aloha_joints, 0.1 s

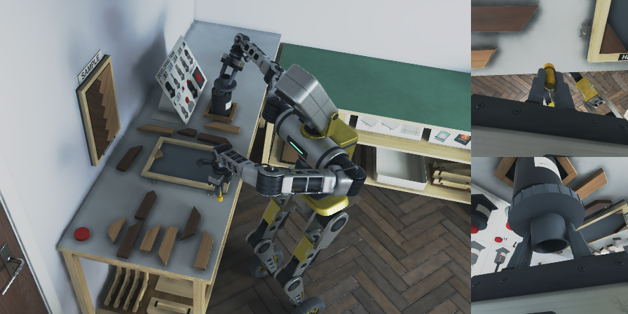R joints 102 131 -80 47 -78 103 -96, -29 -719 204, 49 13 -86, -26 97 0, 51. L joints 100 -16 -109 79 -76 70 -149, 342 -152 123, 0 0 -100, -87 -50 0, 15. Torso joints 428. Base. Camera 1041 905 1506, -43 -59 -68, -84 53 6
[1.740, -0.278, -1.909, 1.383, -1.328, 1.226, -2.596, 0.14, 1.772, 2.290, -1.394, 0.816, -1.365, 1.797, -1.672, 0.47, 0.428, 0.000, 0.000, 0.000]

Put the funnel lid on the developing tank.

[1.741, -0.277, -1.909, 1.384, -1.327, 1.226, -2.596, 0.08, 1.779, 2.248, -1.411, 0.778, -1.367, 1.777, -1.671, 0.39, 0.428, 0.000, 0.000, 0.000]
